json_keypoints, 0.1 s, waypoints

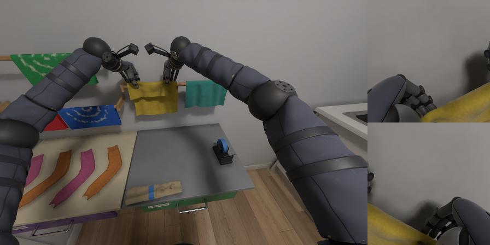R 735 87 1177, 17 26 -95, 97 14 21, 13, tips 15 33 123, 21 60 124, 4 63 125, -12 63 122, -28 60 109. L 717 226 1177, 24 -19 -95, -97 -14 -21, 16, tips 15 -31 125, 21 -60 125, 4 -64 126, -13 -63 123, -27 -58 109. Base. Head 0 39. Camera 135 0 1404, 78 0 -63, 0 -100 0
{"right": {"points": [714.6, 56.0, 1291.1, 719.2, 84.6, 1173.4, 751.5, 89.3, 1180.6], "thumb": [15.3, 33.0, 123.4], "index": [21.3, 59.8, 124.1], "middle": [3.7, 63.2, 124.8], "ring": [-12.2, 62.8, 122.0], "little": [-27.6, 60.0, 108.9]}, "left": {"points": [687.9, 249.3, 1291.2, 699.3, 223.9, 1173.1, 733.8, 228.7, 1180.8], "thumb": [14.9, -31.1, 124.9], "index": [21.4, -59.9, 124.9], "middle": [4.0, -63.6, 125.7], "ring": [-12.6, -62.9, 122.5], "little": [-27.0, -58.2, 108.8]}, "base": [0.0, 0.0, 0.000], "head": [-0.001, 0.681]}

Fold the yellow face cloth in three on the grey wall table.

{"right": {"points": [716.0, 56.2, 1288.7, 726.9, 85.7, 1172.5, 746.3, 88.5, 1176.7], "thumb": [15.6, 39.2, 121.8], "index": [21.2, 57.7, 123.5], "middle": [3.8, 61.3, 124.1], "ring": [-12.0, 61.4, 121.6], "little": [-27.5, 61.5, 109.6]}, "left": {"points": [689.2, 249.7, 1289.0, 702.0, 224.5, 1171.3, 733.0, 228.9, 1178.1], "thumb": [14.9, -33.0, 123.9], "index": [20.9, -58.8, 124.9], "middle": [4.1, -62.6, 125.2], "ring": [-12.3, -60.1, 121.7], "little": [-27.1, -58.9, 108.7]}, "base": [0.2, 0.0, 0.000], "head": [-0.013, 0.677]}
